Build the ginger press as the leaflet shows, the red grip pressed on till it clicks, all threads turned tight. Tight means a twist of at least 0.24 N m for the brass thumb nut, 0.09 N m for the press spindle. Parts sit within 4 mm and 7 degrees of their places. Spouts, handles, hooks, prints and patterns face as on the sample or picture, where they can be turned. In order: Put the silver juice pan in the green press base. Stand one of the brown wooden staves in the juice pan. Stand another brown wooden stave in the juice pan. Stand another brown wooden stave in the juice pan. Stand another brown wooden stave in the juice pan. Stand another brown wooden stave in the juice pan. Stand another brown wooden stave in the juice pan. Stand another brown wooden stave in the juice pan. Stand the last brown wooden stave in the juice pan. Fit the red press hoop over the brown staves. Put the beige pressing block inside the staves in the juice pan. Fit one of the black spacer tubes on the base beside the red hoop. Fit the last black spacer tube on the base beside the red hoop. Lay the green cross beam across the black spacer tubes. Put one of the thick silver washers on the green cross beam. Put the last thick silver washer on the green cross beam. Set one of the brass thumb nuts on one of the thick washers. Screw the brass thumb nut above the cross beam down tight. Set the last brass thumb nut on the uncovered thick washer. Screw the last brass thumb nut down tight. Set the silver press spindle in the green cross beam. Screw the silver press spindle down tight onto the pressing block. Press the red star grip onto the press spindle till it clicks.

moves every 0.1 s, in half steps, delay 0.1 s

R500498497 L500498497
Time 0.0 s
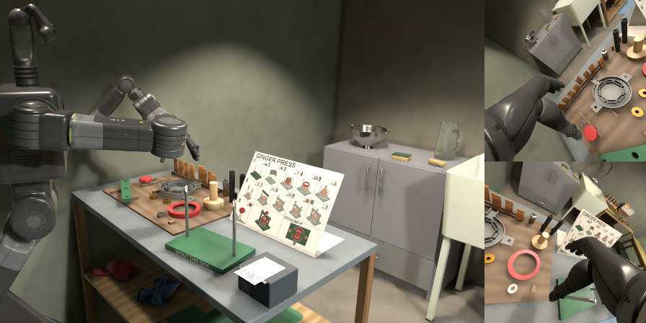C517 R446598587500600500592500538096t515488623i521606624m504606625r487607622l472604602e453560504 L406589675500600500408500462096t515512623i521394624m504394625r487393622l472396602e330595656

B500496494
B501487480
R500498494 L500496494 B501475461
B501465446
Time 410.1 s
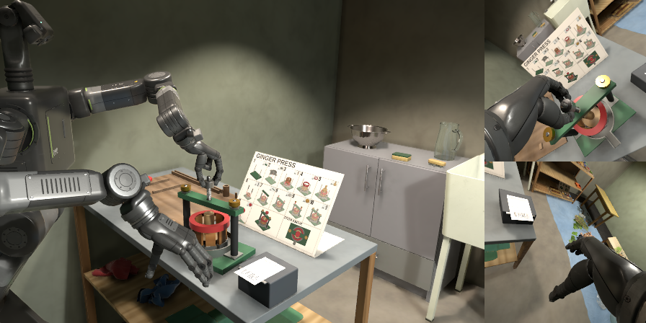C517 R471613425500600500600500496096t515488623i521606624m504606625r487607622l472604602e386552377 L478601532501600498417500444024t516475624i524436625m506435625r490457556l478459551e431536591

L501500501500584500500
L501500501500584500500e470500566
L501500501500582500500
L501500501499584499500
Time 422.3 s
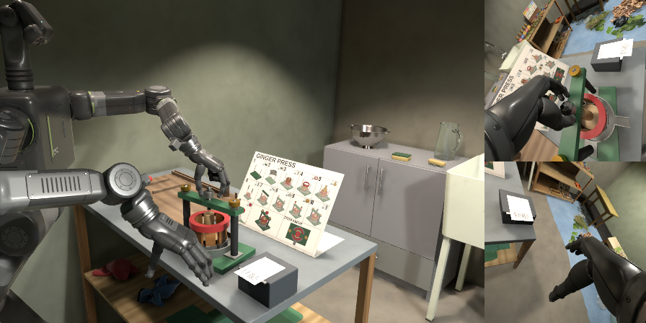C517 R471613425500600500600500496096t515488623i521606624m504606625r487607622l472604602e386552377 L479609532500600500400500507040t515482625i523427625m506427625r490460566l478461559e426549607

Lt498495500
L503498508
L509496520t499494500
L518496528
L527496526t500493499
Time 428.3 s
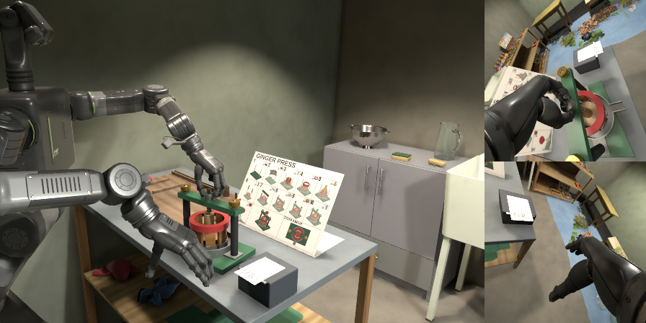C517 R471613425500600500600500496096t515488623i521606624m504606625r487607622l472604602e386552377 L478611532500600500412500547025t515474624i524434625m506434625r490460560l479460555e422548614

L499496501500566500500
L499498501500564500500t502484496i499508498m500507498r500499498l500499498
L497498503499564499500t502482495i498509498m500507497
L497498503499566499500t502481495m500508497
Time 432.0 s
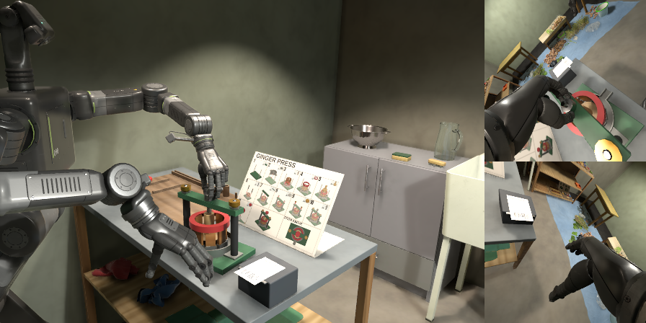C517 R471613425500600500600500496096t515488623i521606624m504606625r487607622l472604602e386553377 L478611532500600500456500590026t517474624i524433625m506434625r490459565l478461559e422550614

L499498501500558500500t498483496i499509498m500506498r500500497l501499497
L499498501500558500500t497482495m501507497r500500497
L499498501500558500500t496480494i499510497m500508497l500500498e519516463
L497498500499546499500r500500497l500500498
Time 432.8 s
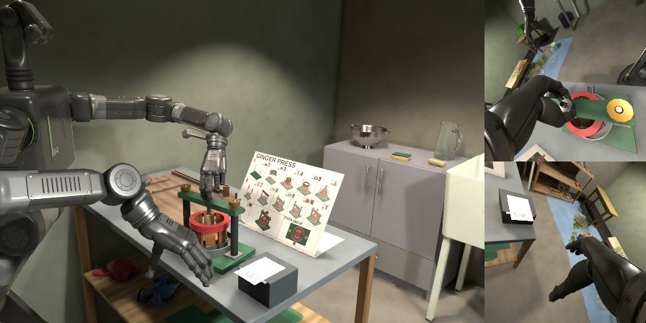C517 R471613425500600500600500496096t515488623i521606624m504606625r487607622l472604602e386552377 L477611532499600500510500599023t520473625i524435625m505434625r490459559l479459553e426556606

Lt494486496i499506499m501506498
L500496503t497495499i500502500m500502500
Lt500501500i500499500m499500500r500500501l500500501
Lm499499500
L499498501500494500500t500502500i500499500m500498500
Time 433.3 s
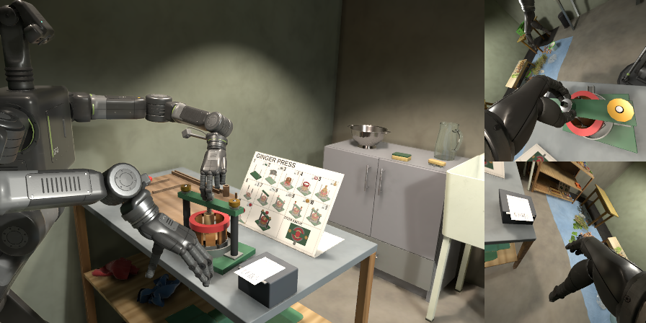C517 R471613425500600500600500496096t515488623i521606624m504606625r487607622l472604602e386552377 L478611532500600500510500600025t520474625i525433626m505433625r490459558l478459552e426556606

L499498501500462500500t500502500i500498500m500497500
L500498503500428500500t499505500i500495500m500495500r500500501l500501501e478460540
L497498503500414500500t496505500i499494500m501496500r500501504
L497496503499418499500t496503500i499497500r500501504l501502503
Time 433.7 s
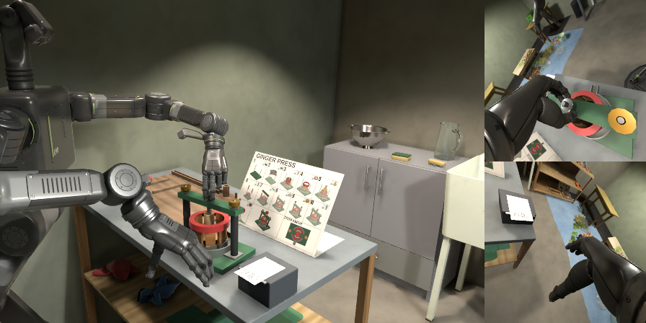C517 R471613425500600500600500496096t515488623i521606624m504606625r487607622l472604602e386551377 L478611532499600501486499599031t520477625i525431625m505430625r490459559l478459553e424553610

L496500502500424500500t496501500m501499500r500501504l501502503e489440512
L497496500497442500500r500499503l501501503
Lr500500502l501501502e500468494
Lr500500502l500500502
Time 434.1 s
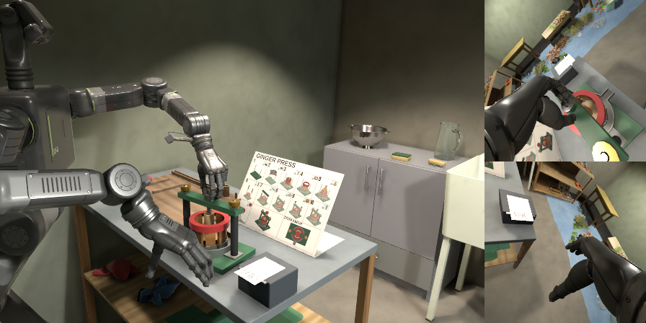C517 R471613425500600500600500496096t515488623i521606624m504606625r487607622l472604602e386551377 L478611532500600501440499580037t516480625i524427625m506428625r490460563l479461556e421542614

L499498504500498500500t499499500r500500502l500500502
hold
hold
L497500500t500496500i500503500m500503500l500500501
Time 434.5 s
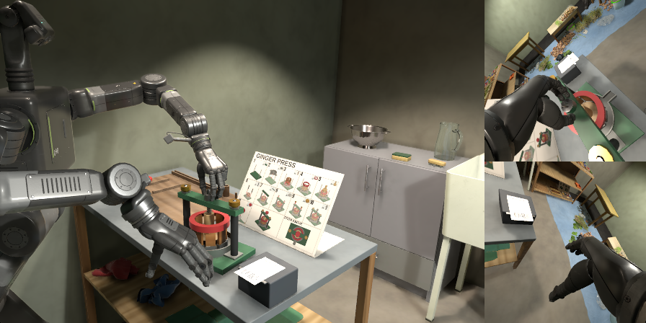C517 R471613425500600500600500496096t515488623i521606624m504606625r487607622l472604602e386552377 L478610532500600500437500578037t515479625i524427625m506427625r490460566l479461559e421540614

Lt500494500i500505500m500505500
L497500500t500494500i500505500m500505500
L499500501500504500500t500494500i500505500m500505500
L499500501500522500500t500500499i500505500m500505500
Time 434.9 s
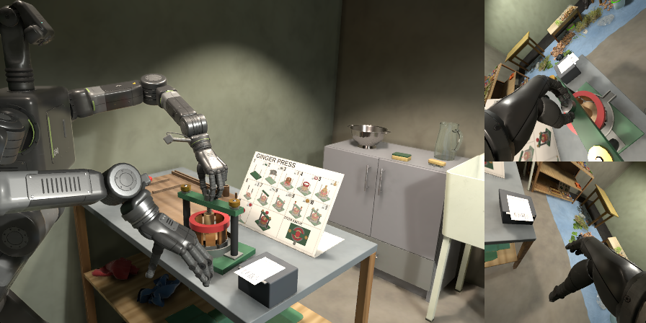C517 R471613425500600500600500496096t515488623i521606624m504606625r487607622l472604602e386552377 L478611532500600500437500578028t515475625i524432626m506432625r490459566l479461559e421540613

L499500501500542500500t500497499i500501500m500501500
L499500501500554500500t500489497i499504498m500503498r500500499l500499499
L497498503500556500500t501481495i499507498m500506497r500500497l501499498
L497498503500558500500t501477493i499510497m500509496l501499497
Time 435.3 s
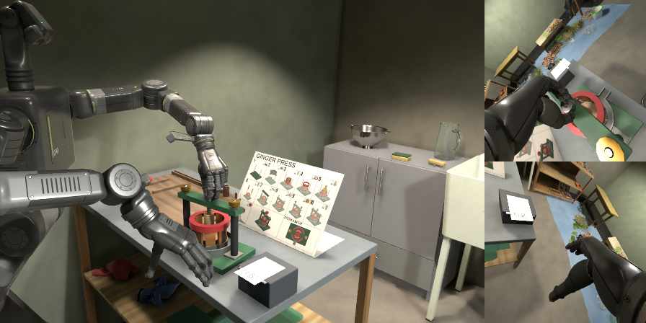C517 R471613425500600500600500496096t515488623i521606624m504606625r487607622l472604602e386552377 L478611532499600500456500590027t516475625i524433626m506434626r490459566l478461559e422546614

L499498501500558500500r500500497
L497498500499558499500t497480494i498511497r500500497l500500498e520524467
L497496500499556499500t494481494l500500498
L496496499500538500500t492481494r500500497l500500498
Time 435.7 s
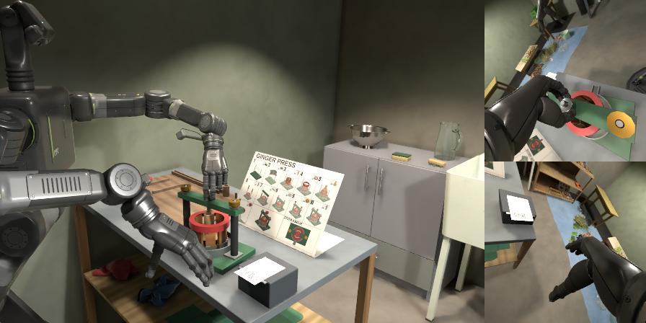C517 R471613425500600500600500496096t515488623i521606624m504606625r487607622l472604602e386552377 L478611532499600500494500600024t522472624i524433625m505435625r490459562l479460556e424553609

L499498501501516499500
Lt490480494i500509498r500500497l500499498
hold
Lt489480494r499499497l500499498
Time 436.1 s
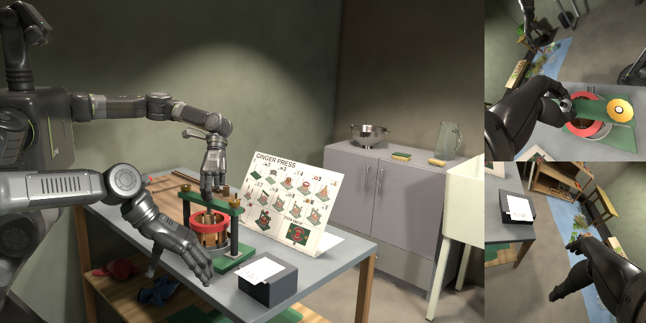C517 R471613425500600500600500496096t515488623i521606624m504606625r487607622l472604602e386552377 L477611532500600500510500599023t522472624i523435625m505434625r491460559l479460554e426554606

L501496501t494490498i499504499m500504499r500500499l500500499
Lt501500500i499500500m500501500r500500501l500501501
Lt500501500i499499500m500499500
Lt500501500i499498500m500498500
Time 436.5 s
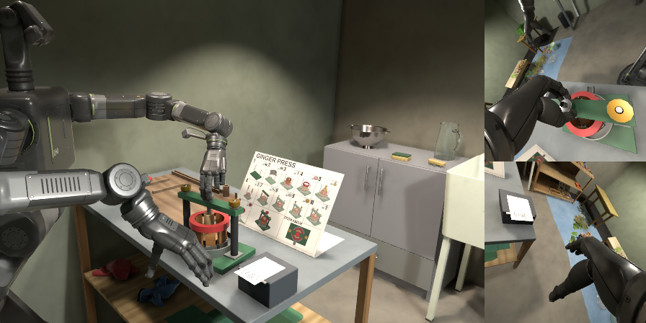C517 R471613425500600500600500496096t515488623i521606624m504606625r487607622l472604602e386552377 L477611532500600500510500599025t523474625i524434625m505434625r490459558l478460553e426554606

L500498503500480500500t499502500i500498500m500498500r500500501
L499498501500444500500t499502500i500497500m500497500e481472534
L497498500500418500500t496504500i500495500m500496500r500500502l500500502e477442539
Re500498500 L496498502499416499500t494504499m501496500r500500504l500500503
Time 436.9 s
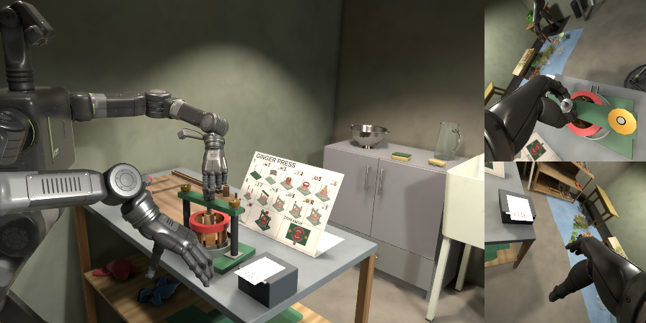C517 R471613425500600500600500496096t515488623i521606624m504606625r487607622l472604602e386552377 L478611532499600501487499599030t522476625i524431626m505431625r490460559l478460554e425552609

L497498500499426499500t494503500l500500503
L496502502500434500500t496501500r500499503l500500503e496434493
L499494499500452500500r500500502
Lr500500502
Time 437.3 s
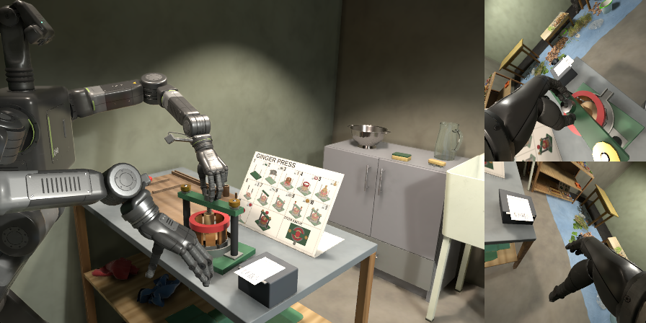C517 R471613425500600500600500496096t515488623i521606624m504606625r487607622l472604602e386552377 L478611532500600501441499581037t516480625i523427626m506428625r490459563l478460558e422539612

Ll501500501
Lr500500502l501501501
hold
Lt499495500i500504500m500504500
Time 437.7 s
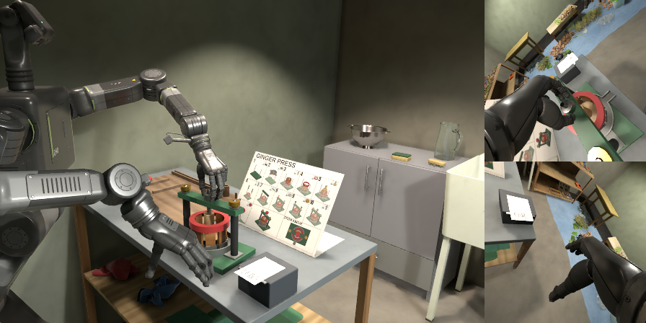C517 R471613425500600500600500496096t515488623i521606624m504606625r487607622l472604602e386552377 L478611532500600501437499578037t516479625i523427626m506428625r491459566l479461559e422536611

Lt499494500i500505500m500505500
Li500505500
Lt500499500i500506500m500505500
Li500506500m500505500
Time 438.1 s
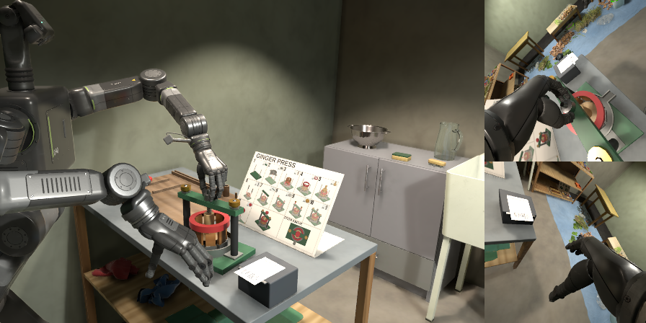C517 R471613425500600500600500496096t515488623i521606624m504606625r487607622l472604602e386552377 L478611532499600501437499578029t515476625i523432626m506432625r491459566l479461559e422536611

Li500506500m500505500
Lt501487497i500504498m500503498r499500499
Lt503472492i499510497m500508496r499500497l500499498
Lt504461484i498515494m499514493l501500497
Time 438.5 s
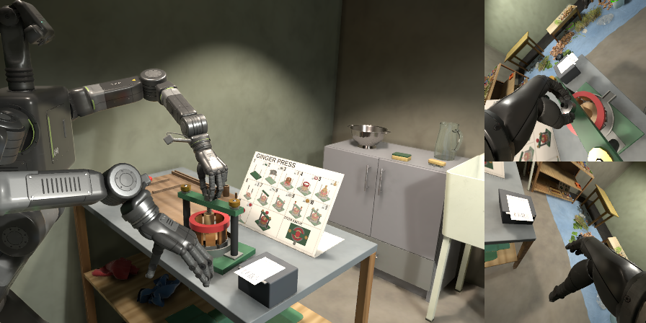C517 R471613425500600500600500496096t515488623i521606624m504606625r487607622l472604602e386552377 L478611532499600501437499578025t515475625i524435625m506435625r490460565l479461559e422536611

Lt504462484i497517494m499515493r500500497
Lt504463484i497519493m499517492r500500497l501500498
Ll500500498
L500498503500506500500r500500497l500500498
L500498503500526500500l500500498
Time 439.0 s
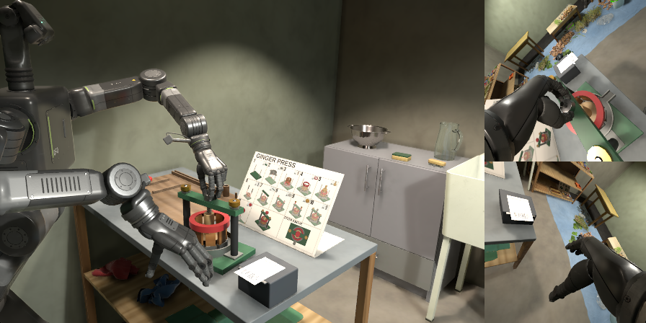C517 R471613425500600500600500496096t515488623i521606624m504606625r487607622l472604602e386552377 L477611532499600501437499578023t515473624i524435625m506434625r490460562l479461556e422536611

L500498503500544500500r500499497l500499498
L499498501499554499500
L497496500499558499500
L496496499500560500500t497464485m500515494r500499498l500499498
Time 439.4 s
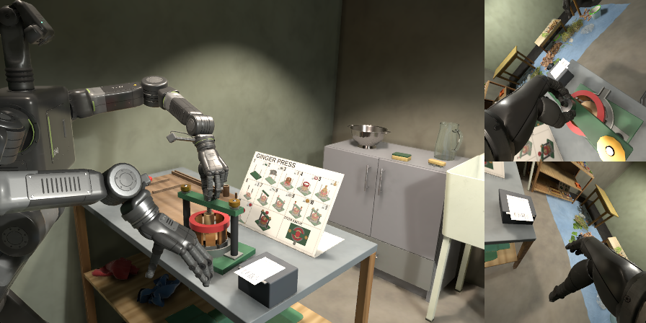C517 R471613425500600500600500496096t515488623i521606624m504606625r487607622l472604602e386552377 L478611532500600501458499591023t521473624i524434625m505436624r490459559l478460553e422543613

L494496500500560500500t493465485i497521492e516532474
L492496500500560500500
L492496500500554500500t488465485r500499499l500499499
L492498500499534501500t486466485i496522492
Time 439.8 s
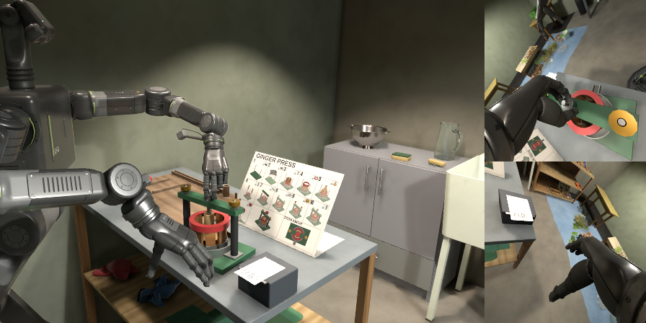C517 R472613425500600500600500496096t515488623i521606624m504606625r487607622l472604602e386551377 L479611532500600500495500600020t527471624i525433626m504438624r490458557l478459551e425550609

Lt485466485m502513493
L496496502500506500500t484466485i496520493m502514493
hold
Lt485467485i497518494
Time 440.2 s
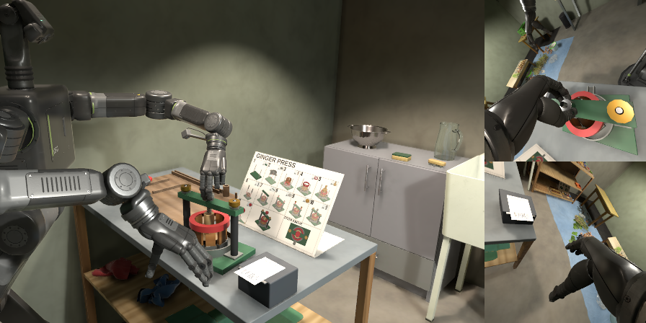C517 R471613425500600500600500496096t515488623i521606624m504606625r487607622l472604602e386551377 L477611532500600500509501600020t524471624i524436625m505435625r490458556l478458551e426553606

Lt490469486i498516494m500515493
Lt494486496i499507498m501507497
Lt500501500i501500500m500500501
Li500499500m500499500
L500496503501500499500t499501500i500498500m500498500
L500488503t498501500i499498500m500498500
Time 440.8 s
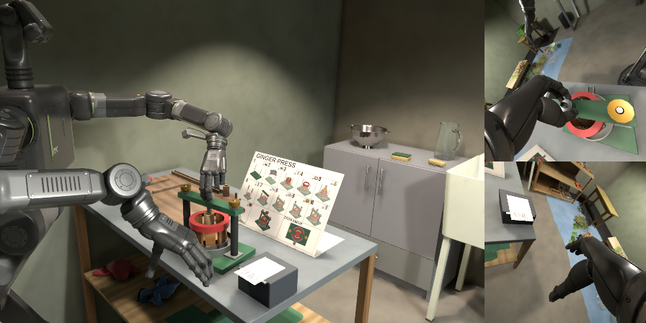C517 R471613425500600500600500496096t515488623i521606624m504606625r487607622l472604602e386551377 L477611532500600500510500599024t526473624i525435625m505434626r490458556l478458551e426553606

L500476503t499503500i499496500m500496500
L499448501t494507500i499493500m500493500r500501502l501502504
L497420503t491507500i500493500m501495500r500502506l500501503e500456503
Re499506499 L488412516500496500500t492504500i500497500r500500505l501502506
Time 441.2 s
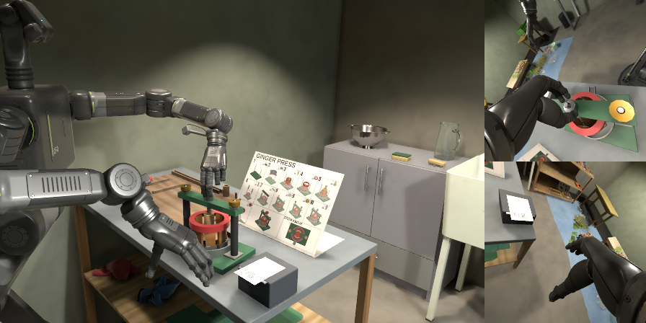C517 R471613425500600500600500496096t515488623i521606624m504606625r487607622l472604602e386551377 L478606532500600500510500600031t524476624i524430625m505430625r490458557l478459551e426551606

L475428537501488501500t495500500r500501503
L460456567500476500500r500500502l500500503
L446506597499466501500r500500502l500500502
L435532617499460501500r500500502l500500502
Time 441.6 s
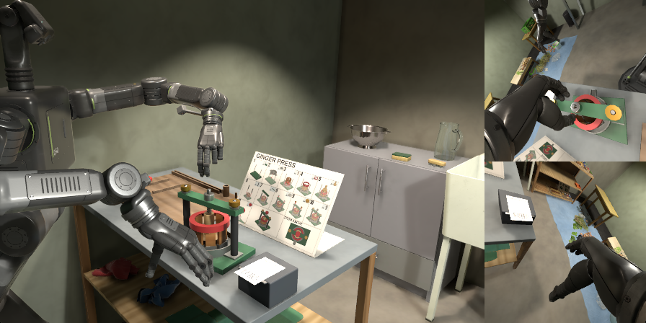C517 R471613425500600500600500496096t515488623i521606624m504606625r487607622l472604602e386552377 L474592538500600501502499600038t516480624i524427626m506427625r490459562l479460557e421541614

L429540623500456500500r500500502l501501502
L428542622500456500500r500500502e376508598
L428542619500456500500r500500502
L429542620500456500500r500501501
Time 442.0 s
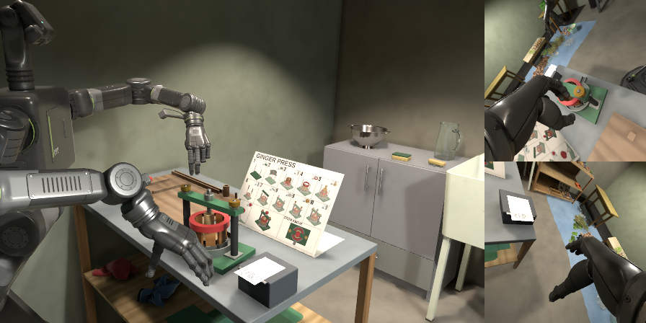C517 R471613426500600500600500496096t515488623i521606624m504606625r487607622l472604602e386552377 L461600562500600500473500596037t515479624i524427626m506427625r490459565l479461559e399544636

L431540622501456501500r500501501
L431542625500456503500
L432542623500458500500
L431544622500458500500
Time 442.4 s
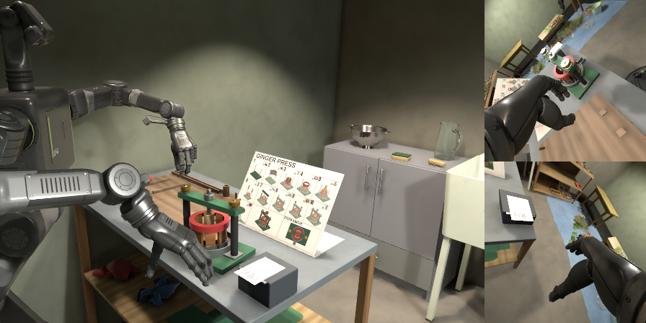C517 R471613425500600500600500496096t515488623i521606624m504606625r487607622l472604602e386552377 L447608585500600500445500584037t515479624i524427626m506427625r490460566l479461559e371548648

L431544622501456501500
L431542622501456501500
L432542620501456501500
L432542620500456500500
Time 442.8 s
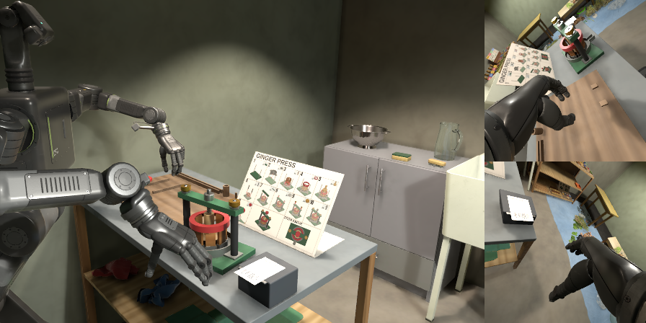C517 R471613425500600500600500496096t515488623i521606624m504606625r487607622l472604602e386552377 L433617610500600500423500564037t515479624i524427626m506427625r490460566l479461559e344552649

Re500498500 L435542620500456500500e406508474
L433542622500456500500e419508472
L435542620501458501500e430510472
L433544622501458501500
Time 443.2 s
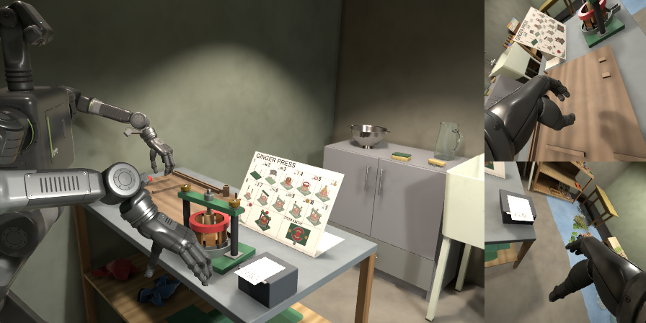C517 R471613425500600500600500496096t515488623i521606624m504606625r487607622l472604602e386552377 L419625634500600499407501537037t515479624i524427626m506427625r490460566l479461559e324553644

L435542620501456501500
L432542620501456501500
L433542622501456501500
L435542620500456500500e481518488
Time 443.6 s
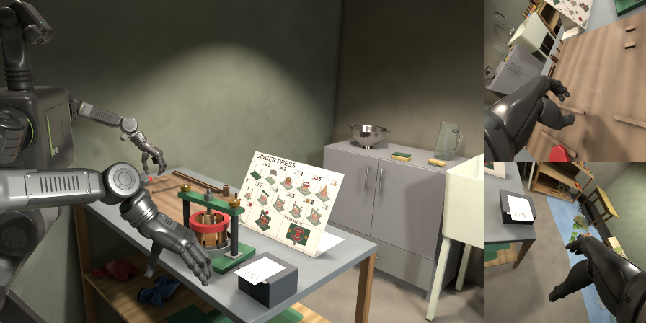C517 R471613426500600500600500496096t515488623i521606624m504606625r487607622l472604602e386552377 L405634658500600500400500508037t515479624i524427626m506427625r490460566l479461559e315554640

L437540615500458500500e489522492
L448532592501466501500e494518494
L465522566501476501500
L482510536503486500500
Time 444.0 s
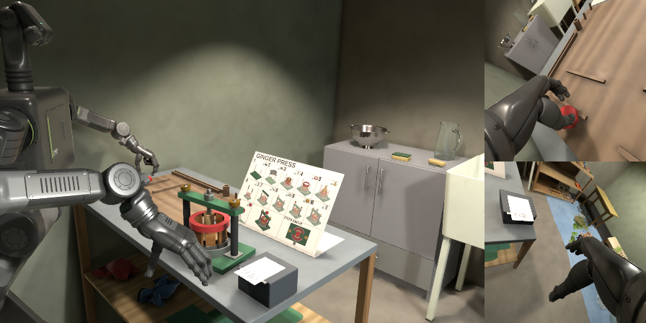C517 R471613426500600500600500496096t515488623i521606624m504606625r487607622l472604602e386552377 L392642680500600499402500480037t515479624i524427626m506427625r490460566l479461559e312558638

hold
hold
hold
L503498500
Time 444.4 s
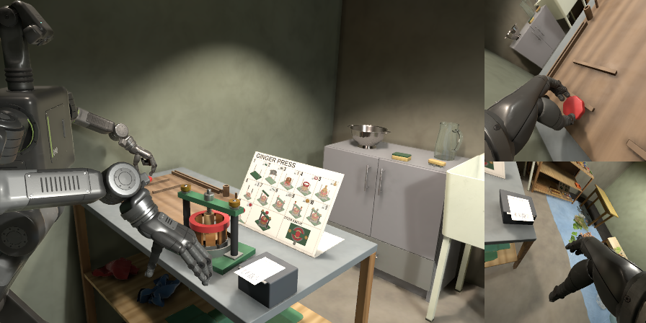C517 R471613426500600500600500496096t515488623i521606624m504606625r487607622l472604602e386552377 L389644685500600500403500474037t515479624i524427626m506427625r490460566l479461559e313559638

hold
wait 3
L504498496
hold
L506498497
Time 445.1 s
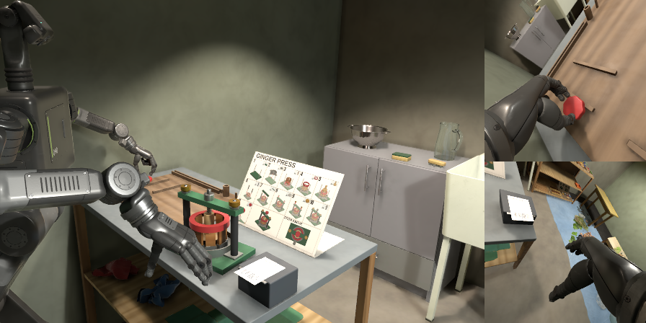C517 R471613426500600500600500496096t515488623i521606624m504606625r487607622l472604602e386552377 L389644685500600500403500474037t515479624i524427626m506427625r490460566l479461559e313559638

hold
hold
hold
Lt500505500i500495500m500494500
Lt500511500i500489500m500489500
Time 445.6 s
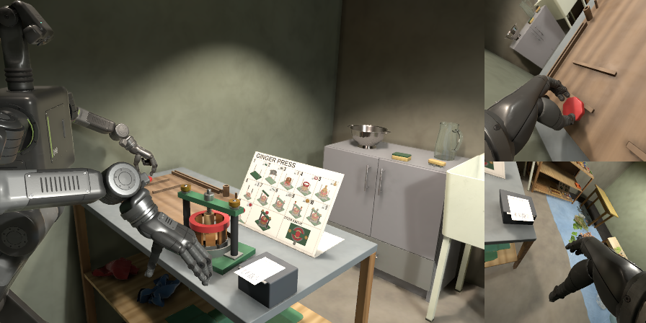C517 R471613426500600500600500496096t515488623i521606624m504606625r487607622l472604602e386552377 L390644684500600500403500474037t515479624i524427626m506427625r490460566l479461559e313559638

Lt500516500i500484500m500484500
Lt500514500i500487500m500487500
hold
hold
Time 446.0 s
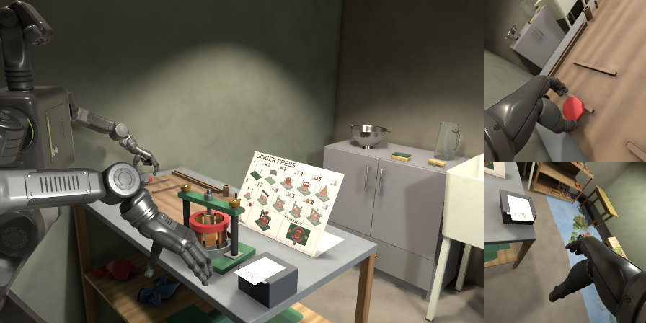C517 R471613426500600500600500496096t515488623i521606624m504606625r487607622l472604602e386552377 L390644684500600500403500474069t515495625i524411626m506411626r490460566l479461559e313559638

Lt500501500
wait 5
L500504500
L500514500
L500524500
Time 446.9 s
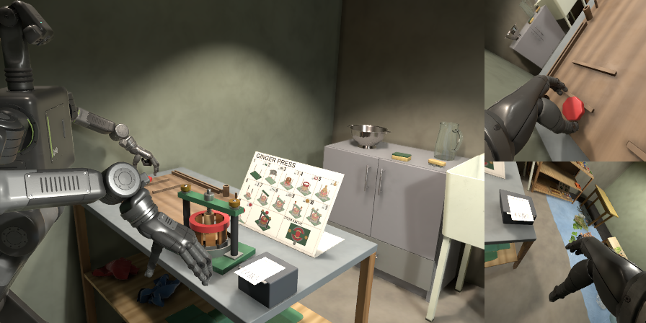C517 R471613426500600500600500496096t515488623i521606624m504606625r487607622l472604602e386552377 L390645684500600500403500474073t515497624i524410626m506409626r490460566l479461559e313559638

L501528499
L501522499
L500514500
hold
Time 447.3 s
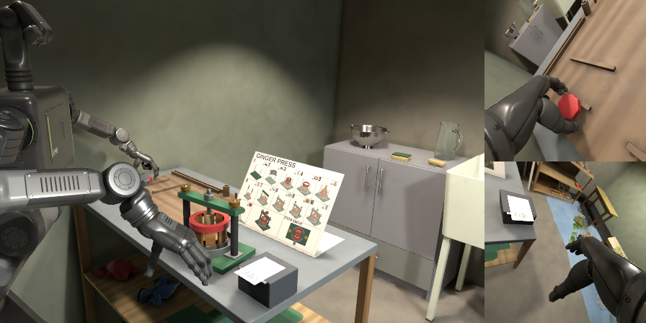C517 R471613426500600500600500496096t515488623i521606624m504606625r487607622l472604602e386552377 L389649684500600500403500474073t515497624i524410626m506409626r490460566l479461559e314561639

hold
L501498499
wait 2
Lt500495500i500504500m500505500
hold
Li500504500m500505500
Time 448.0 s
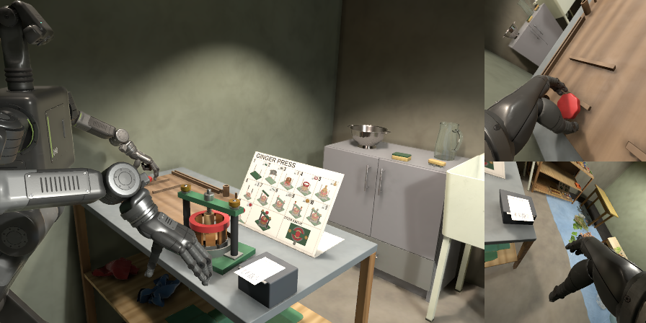C517 R471613426500600500600500496096t515488623i521606624m504606625r487607622l472604602e386552377 L389650684500600500403500474071t515496624i524410626m506410626r490460566l479461559e314562639

Lt500496500i500504500m500505500
Lt500496500i500504500m500505500
Lt500496500i500504500m500505500
Lt500496500i500504500m500505500
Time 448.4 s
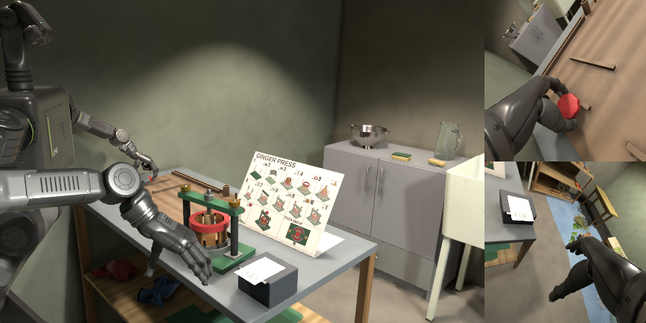C517 R471613426500600500600500496096t515488623i521606624m504606625r487607622l472604602e386552377 L389650684500600500403500474059t515491624i524416626m506417626r490460566l479461559e314562639

Lt500501500i500505500m500500499
hold
Lt500495500i500502500m500503499
Lt501482498i499506499m500509499r500499498l500499498
Lt502471495i499511498m500514497r500500497l500500497
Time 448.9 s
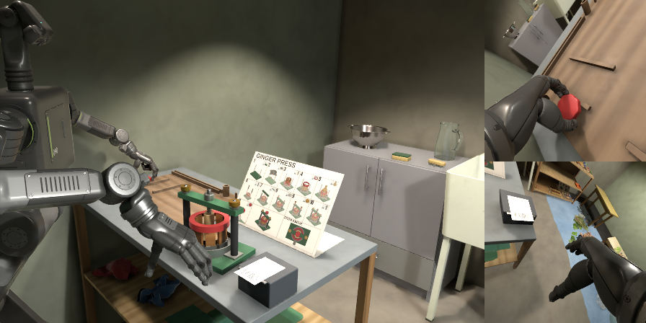C517 R471613426500600500600500496096t515488623i521606624m504606625r487607622l472604602e386552377 L389650684500600500403500474057t515491624i524420626m506419625r490460566l479461559e314562639

L501494499t502469494i499513498m500514497l501500497
L501482499t502469494i499515498m500516496r500500497l501500497
L507464490r500500497
L518444473l500500498
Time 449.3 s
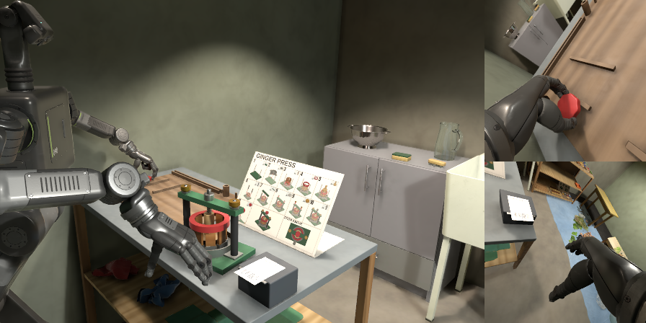C517 R471613426500600500600500496096t515488623i521606624m504606625r487607622l472604602e386552377 L389649684500600500403500474053t516488624i524420625m506420625r490460563l479461556e314561639

L531436447r500500497l500500498
L549436420
L560442400r500500497l500499498e501450501
L567444387497502500500
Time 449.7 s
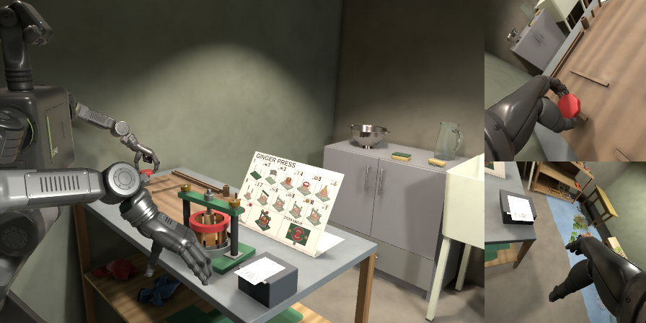C517 R471613426500600500600500496096t515488623i521606624m504606625r487607622l472604602e386552377 L394638675500600500403500474053t516488624i524420625m506420625r491460559l479461554e312551638

L567446387
L567446387r499499499l500499499e513502507
L567448387e517516511
L567446387e533518518
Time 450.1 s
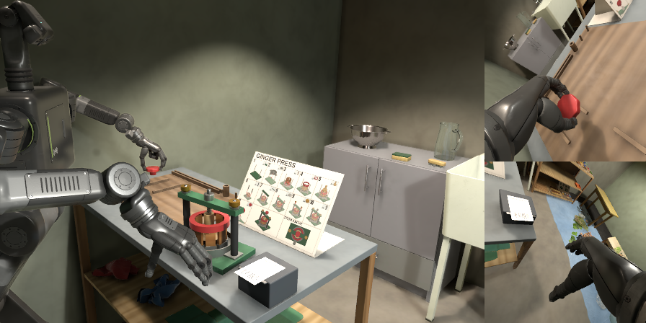C517 R471613425500600500600500496096t515488623i521606624m504606625r487607622l472604602e386552377 L407627653500600500403499475053t516488624i524421625m506420625r491460558l479460552e313547639

L567448387r500499499l500499499e551518524
L568448388
L567450387
L567448387r500498499
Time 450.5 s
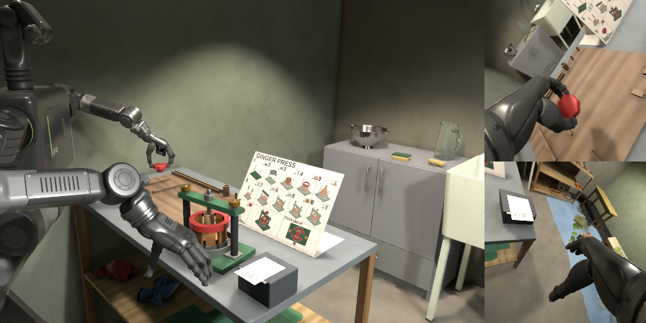C517 R471613425500600500600500496096t515488623i521606624m504606625r487607622l472604602e386552377 L422615628500600500403500475053t516488624i524421625m506420625r490459556l478458551e327551645

L567452387
L567458387
L568466383
L571472380e674488492
